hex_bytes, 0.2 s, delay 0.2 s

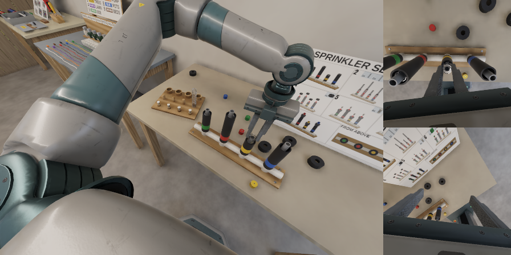R 565 151 240, 0 100 0, 9 0 -100, 128. L 222 411 305, 0 100 0, 88 0 -48, 23. Base. Camera 569, 0 77 64, 100 0 0

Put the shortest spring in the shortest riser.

800800800800800800000800800800800800800FFF800800800
